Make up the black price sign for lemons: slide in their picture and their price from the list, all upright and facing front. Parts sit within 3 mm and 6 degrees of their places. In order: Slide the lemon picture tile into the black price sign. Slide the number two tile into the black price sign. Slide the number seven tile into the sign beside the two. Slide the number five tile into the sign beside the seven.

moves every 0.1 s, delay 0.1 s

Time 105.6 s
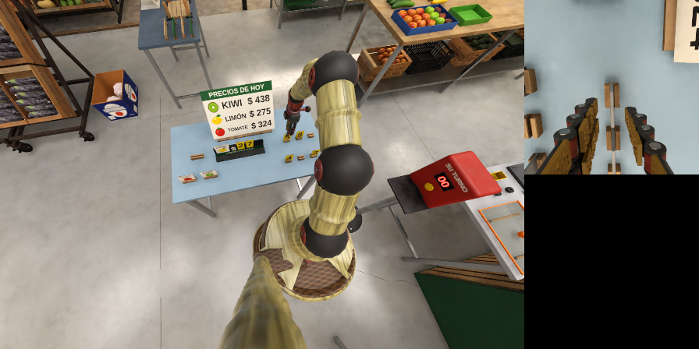C567 R544725416500600500478500598032e545576346

R500515498
R500509498
R500503499
hold
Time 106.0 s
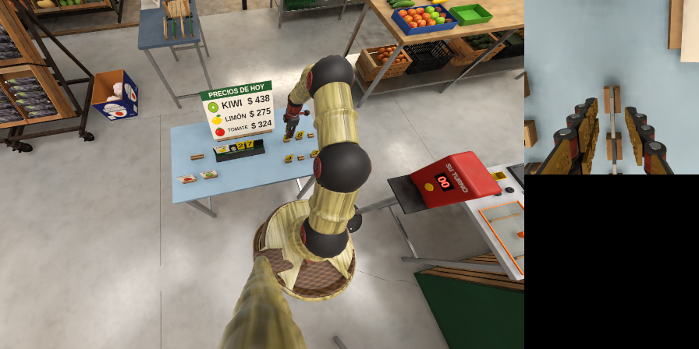C567 R544730416500600500479500598032e544580348

hold
hold
R501498499500501500468
hold
hold
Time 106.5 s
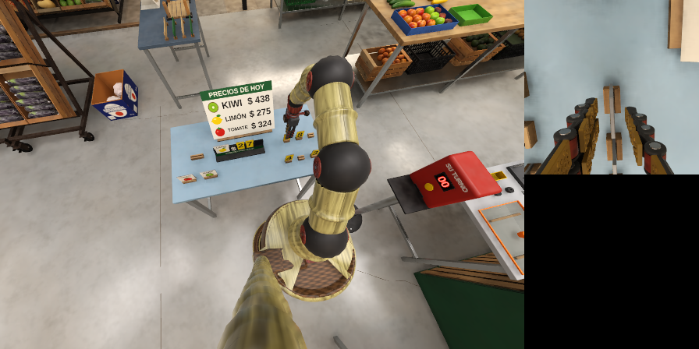C567 R544730416500600500480500598032e544580348

hold
hold
hold
hold
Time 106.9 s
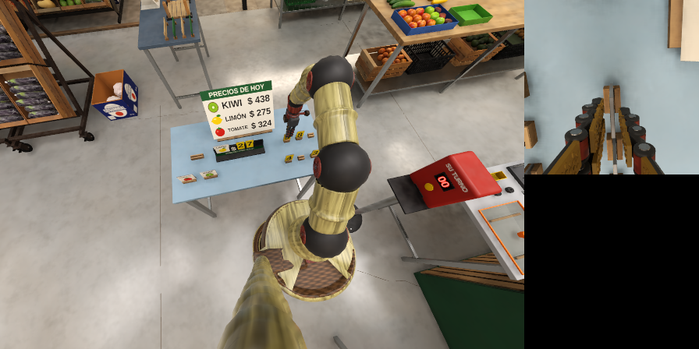C567 R544730416500600500480500598005e545580348

hold
hold
hold
R500494499
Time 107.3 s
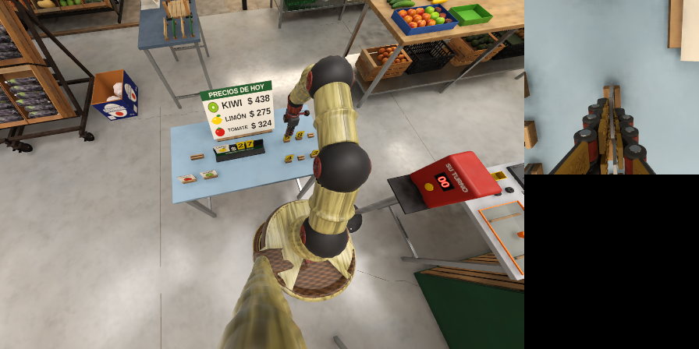C567 R544730416500600500480500598004e545580348

R500486499
R499473498
R498460498
R492453496
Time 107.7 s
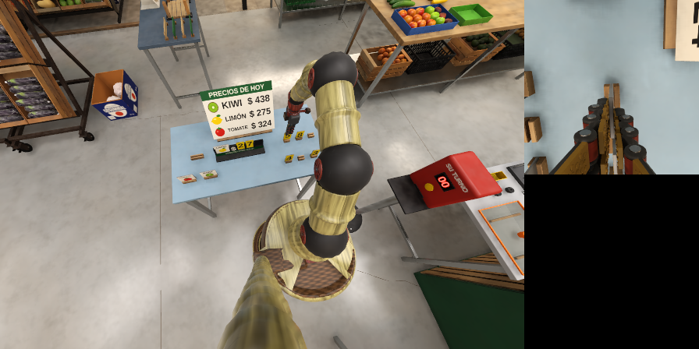C567 R543721415500600500480500598004e544573344

R483453493
R470460489
R457469487
R448480483
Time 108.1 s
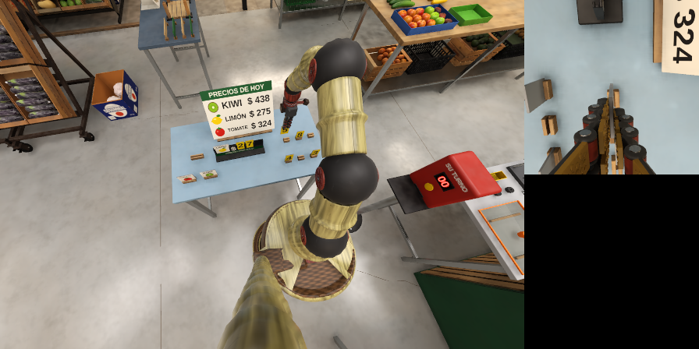C567 R532705412500600500480500598004e538562336

R445489482
R445496482500499501500
R447499482
R454500484
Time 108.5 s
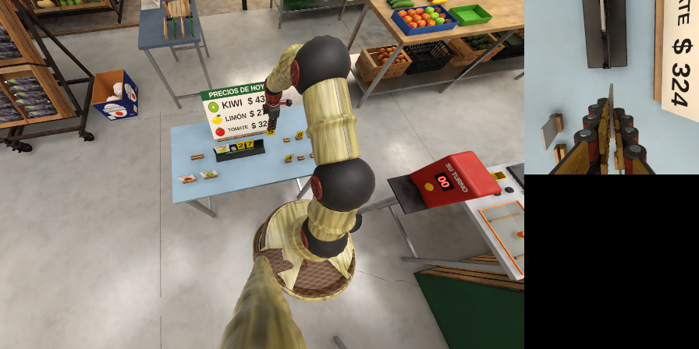C567 R507702405501600500479500598004e528560331

R462502486
R474506490
R485508494
R495507497
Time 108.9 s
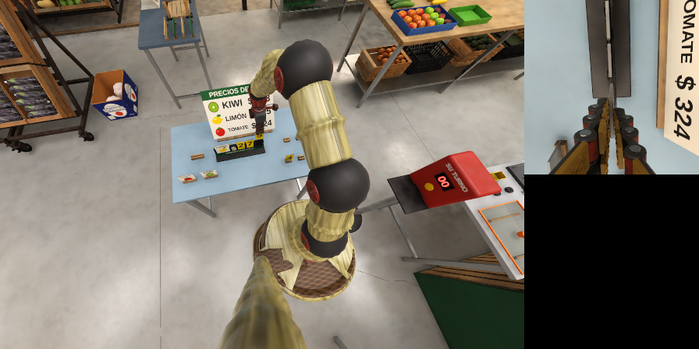C567 R498705402501600500479500598004e522561331

hold
R501499499
hold
hold
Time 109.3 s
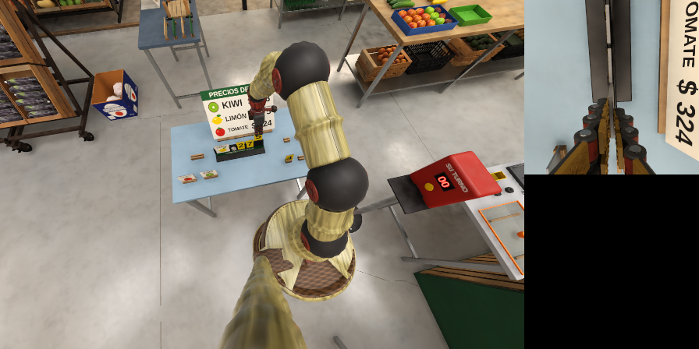C567 R497706401500600500479500598004e522562331

hold
R502499500499500500500
R502500500498500500500
R502502500
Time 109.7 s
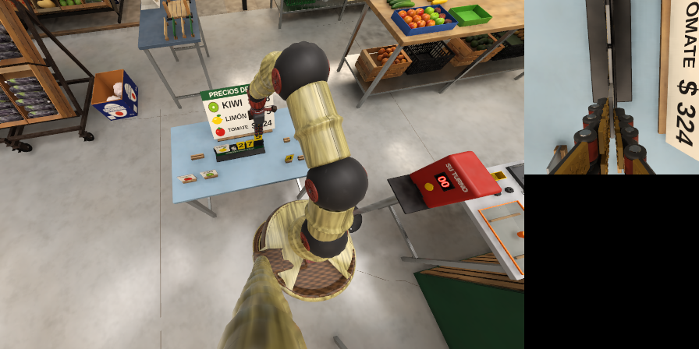C567 R498706402500600499479501598004e522562332

R501504500
R501504499
R501504498
R502504498
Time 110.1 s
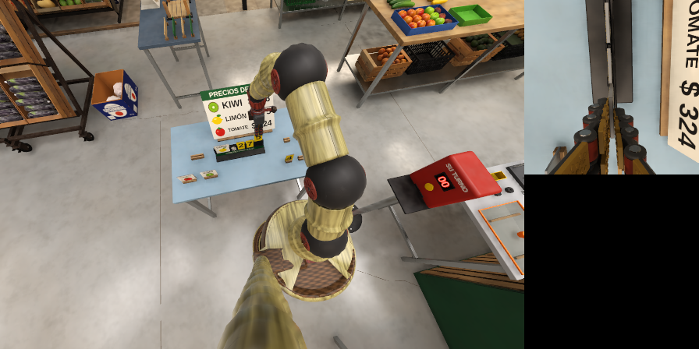C567 R498708402500600498479502598004e521564333

R501506498
R501505499
R501504499
R501504499
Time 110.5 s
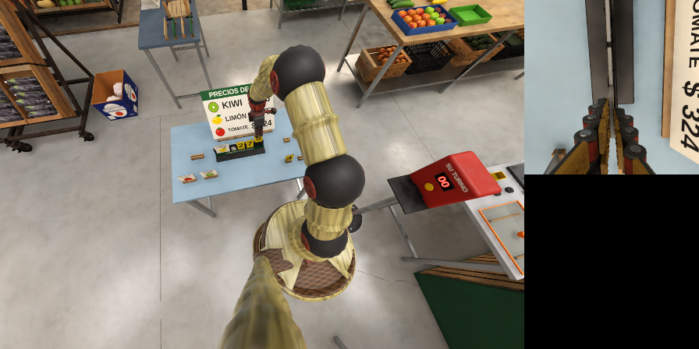C567 R498711402500600498479502598004e521565334

R501504499
R501504499
R501504499
R501505499
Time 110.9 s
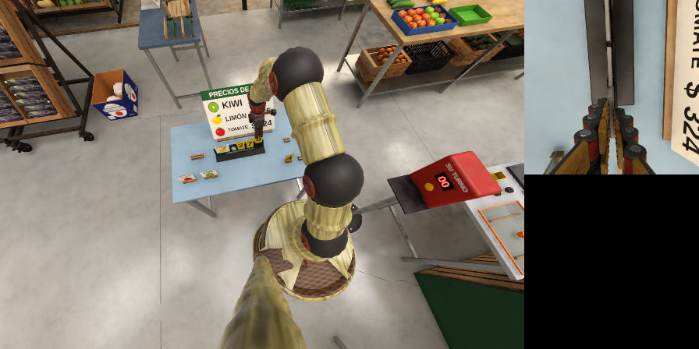C567 R498713402500600498479502598004e520567335

R501505499
R501504499
R501504498
R501504498
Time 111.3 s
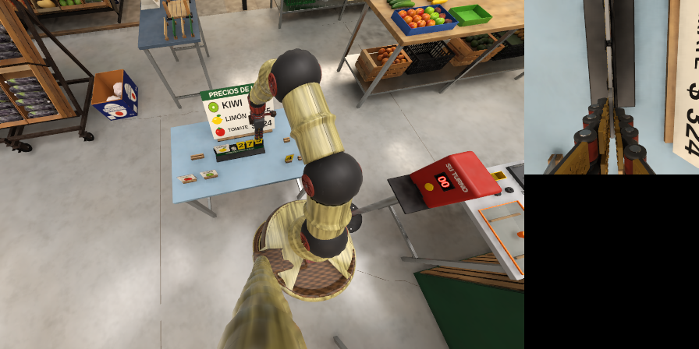C567 R498716401500600498479502598004e520568336

R501504499
R501504499
R501504499
R501504499
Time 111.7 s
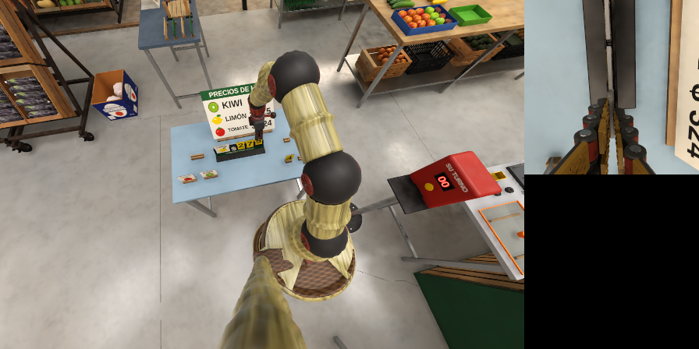C567 R498718402500600498479502598004e520570337

R501504499
R501505499
R501505499
R501504499
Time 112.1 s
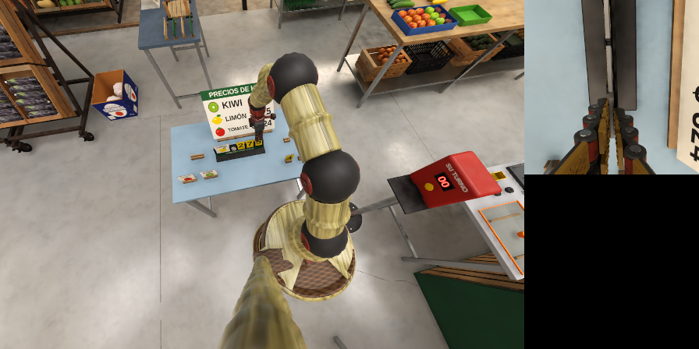C567 R498721402500600498479502598004e519571338

R501502499
R501498499
hold
hold
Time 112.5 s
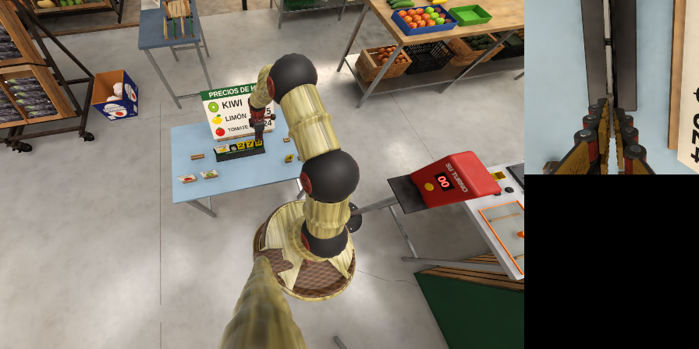C567 R498721402500600498479502598004e519572338

hold
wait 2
R501498498500500500536
hold
hold
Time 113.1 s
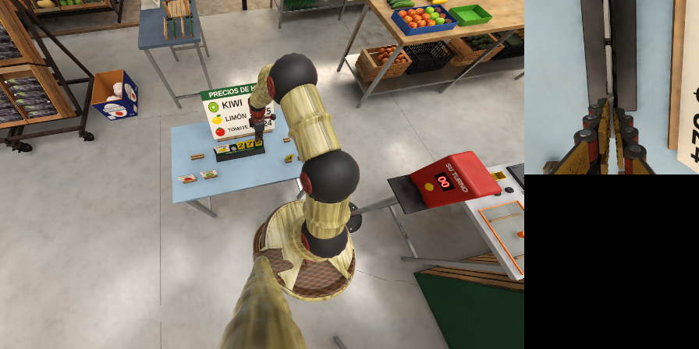C567 R498721401501600498479502598004e519571338

hold
hold
hold
hold
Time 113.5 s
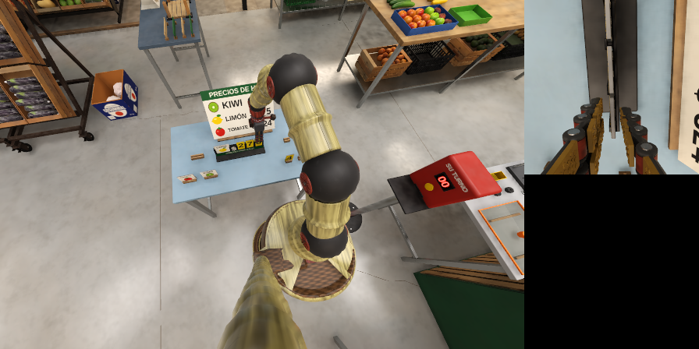C567 R498721401501600498479502598029e519571338

hold
hold
hold
R501496499
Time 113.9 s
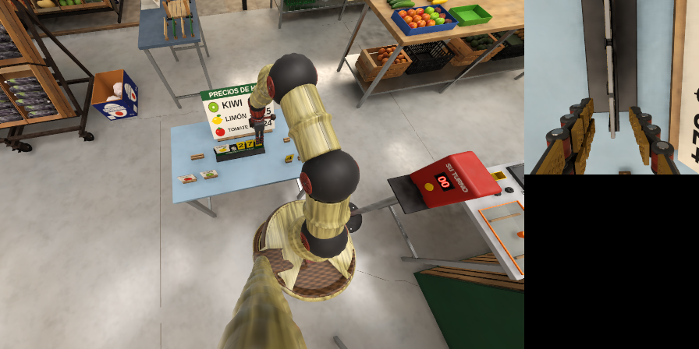C567 R498721401501600498479502598042e519571338

R501488499
R502478499
R504465496
R508456491
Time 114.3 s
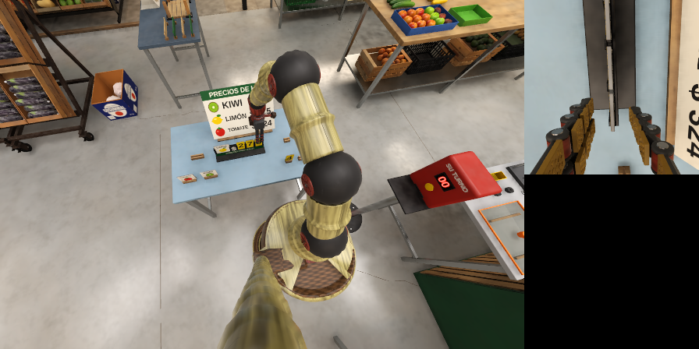C567 R498714401501600498479502598042e521566334

R516452483
R524456473
R531464466
R534472461
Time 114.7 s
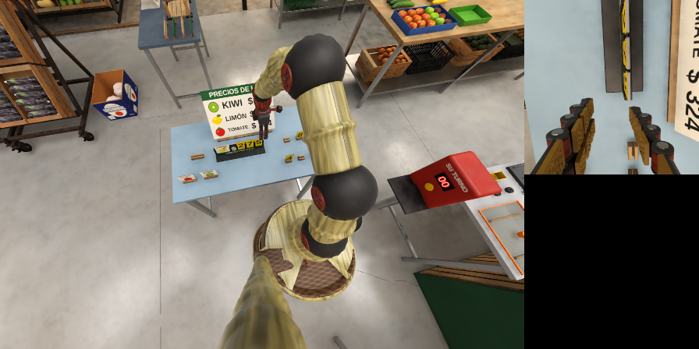C567 R506696392500600499479501598042e528552321

R536480460
R534486462
R529490467
R523492473
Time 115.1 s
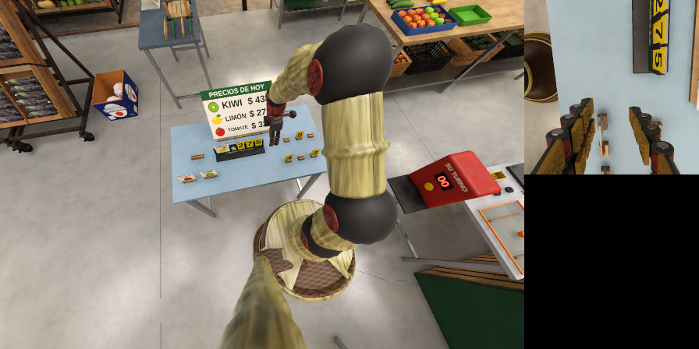C567 R518690377500600499479501598042e535543309

R517494482
R511496488
R506498494
hold
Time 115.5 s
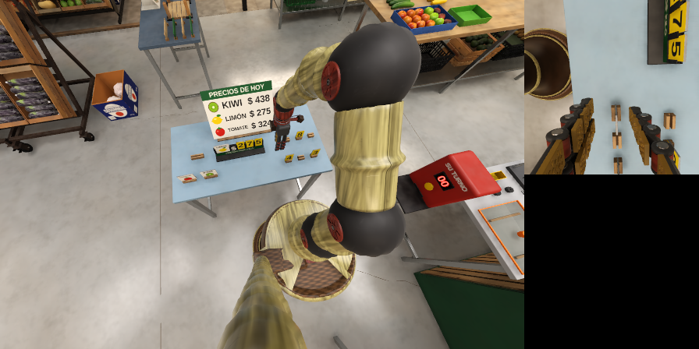C567 R523689372500600499479501598042e537541305

R501499499500500500500
hold
hold
hold
R502498499
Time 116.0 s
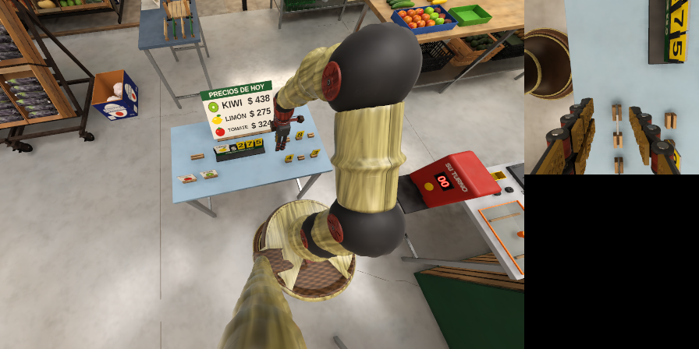C567 R523689372500600499479501598042e537541305

R503498499
hold
R502499499
hold
hold
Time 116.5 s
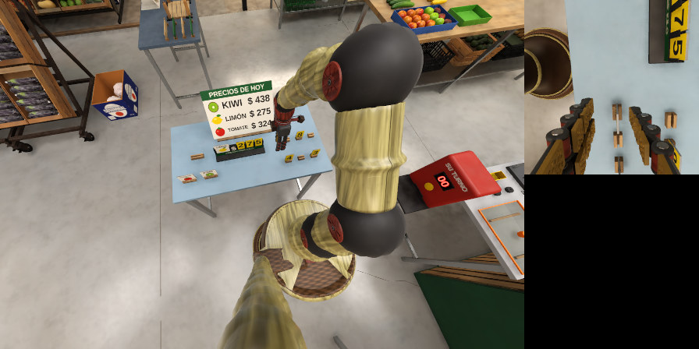C567 R523689372500600499479501598042e537541305

hold
hold
hold
hold
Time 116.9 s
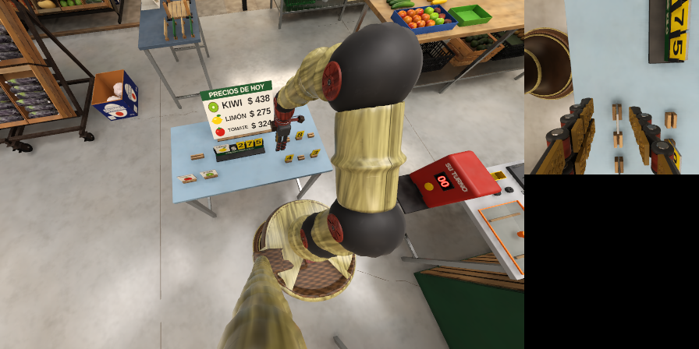C567 R523689372500600499479501598042e537541305

hold
hold
